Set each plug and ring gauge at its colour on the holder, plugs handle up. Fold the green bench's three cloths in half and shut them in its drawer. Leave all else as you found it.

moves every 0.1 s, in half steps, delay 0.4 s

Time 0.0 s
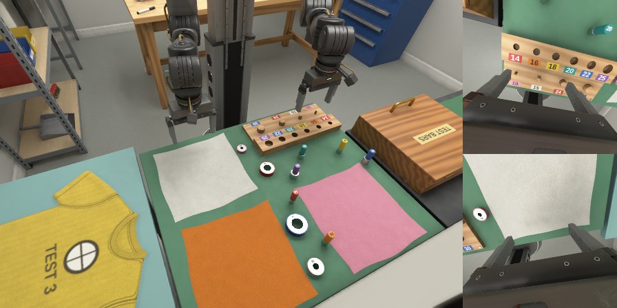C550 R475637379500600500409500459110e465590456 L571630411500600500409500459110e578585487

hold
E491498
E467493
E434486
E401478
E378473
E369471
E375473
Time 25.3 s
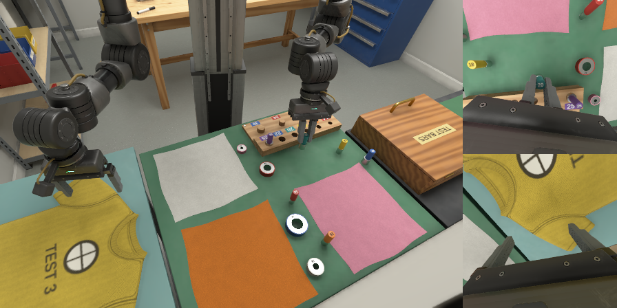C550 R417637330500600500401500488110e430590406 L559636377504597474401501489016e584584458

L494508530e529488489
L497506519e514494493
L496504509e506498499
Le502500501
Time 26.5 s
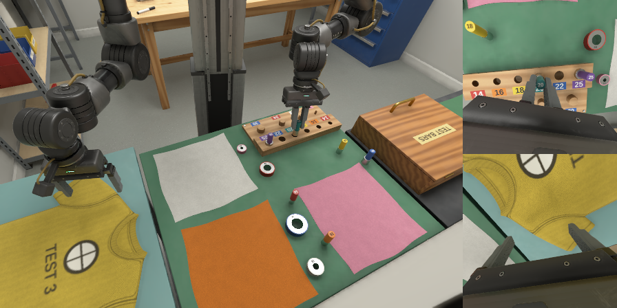C550 R417637330500600500401500488110e430590406 L557638392503597475401500489016e604577457

L500508500e482498526
L500508500e482500526
L500510500e482500524
L500510500
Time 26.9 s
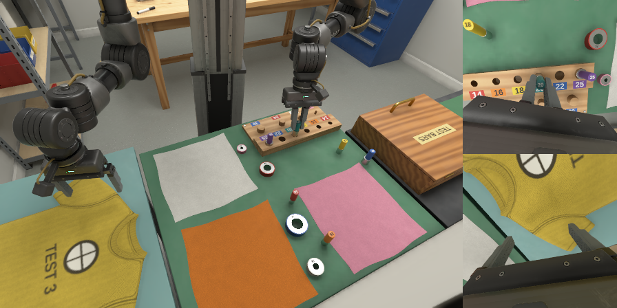C550 R417637330500600500401500488110e430590406 L557639392503597475401500488016e600576463

L500510500
L501508503
L499504502
hold
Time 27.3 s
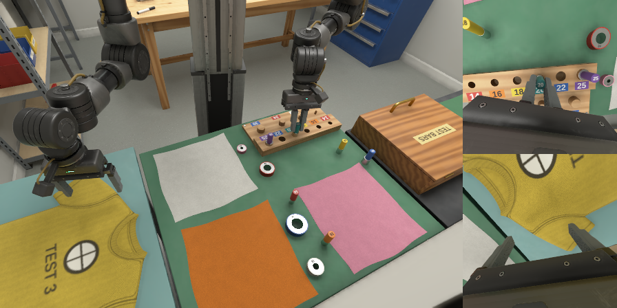C550 R417637330500600500401500488110e430590406 L557641392503597475401500488016e596576468

hold
hold
L500500500500500500518
hold
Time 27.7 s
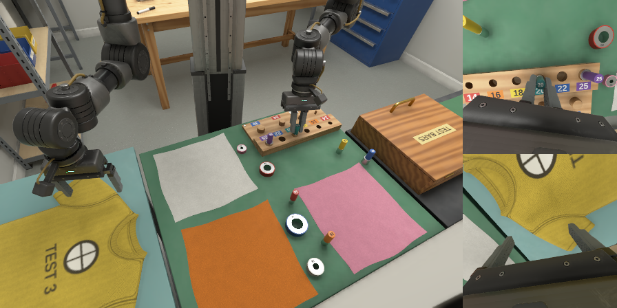C550 R417637330500600500401500488110e430590406 L557643392503597475401500489016e595576469

hold
hold
hold
hold
L499486497
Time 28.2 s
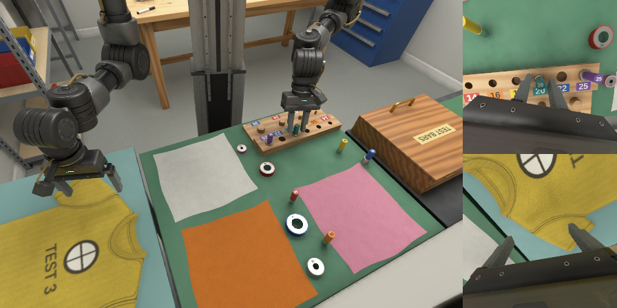C550 R417637330500600500401500488110e430590406 L557643392503597475401500489034e594576469

L497470493e546504447
L487466487498502503500e570500393
L496476492499500502500e586492363
L504480498e587478346
L498478499502500501500e577464340
L511478502503500499503e567450345
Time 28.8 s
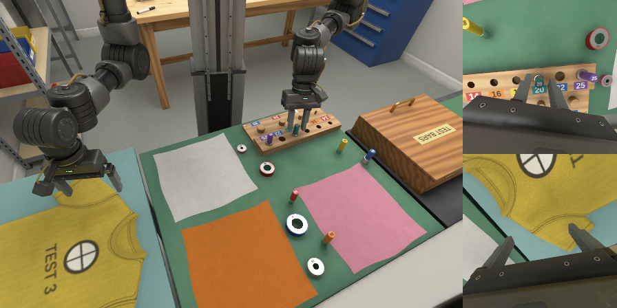C550 R417637330500600500401500488110e430590406 L556639392503597474401500489034e599577465

L536484498502490497500e530474434
L551490489502480497500e484516545
L547496488502476501500e448542609
L546500490500478500500e432544625
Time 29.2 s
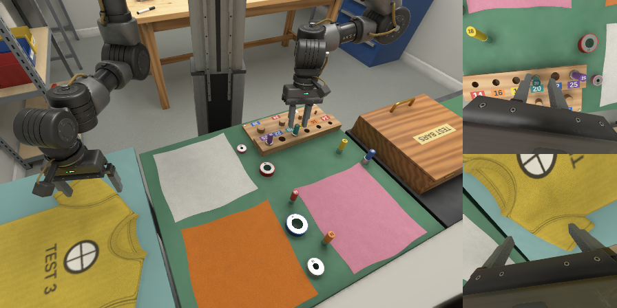C550 R417637330500600500401500488110e430590406 L556635390501596473401498489034e616572434

L544504489499482497500e423536614
L545506487499482497500e421528591
L552508484499480497504e413530571
L564508481499474497500e406530553
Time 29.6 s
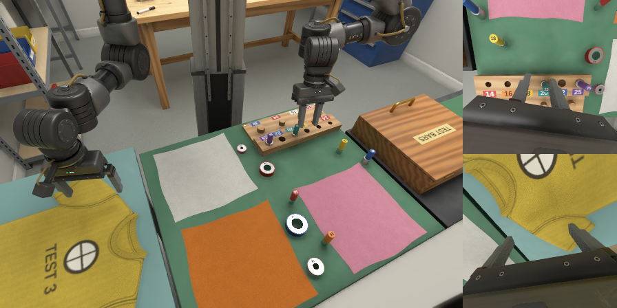C550 R417637330500600500401500488110e430590406 L565632388505597475403499476037e612575442

L574508480499470497505e405528533
L576506481499468497500e419522513
L564506483501472498500e433516506
L537504491501484498500e444510515
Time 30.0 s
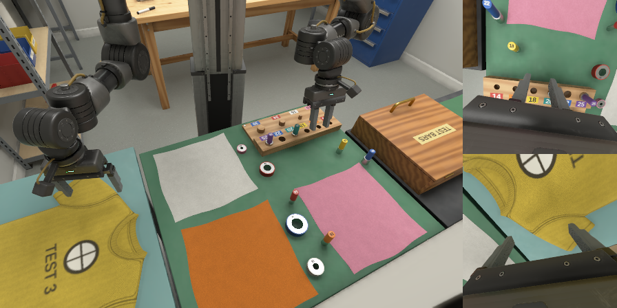C550 R417637330500600500401500488110e430590406 L573632386508597476406499465038e599580455

Le449504526
Le452502528
Le453500526
Le454500522
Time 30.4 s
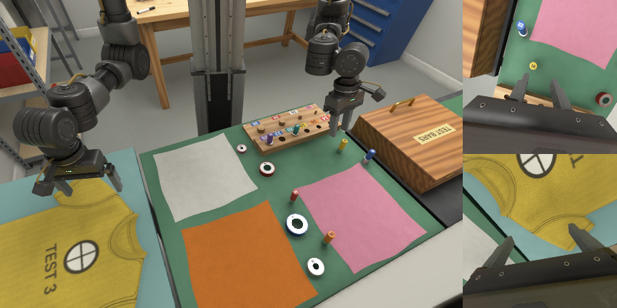C550 R417637330500600500401500488110e430590406 L588633381513597479416499445043e579585459

Le454500517
Le454500515
Le448500516
Le452500511
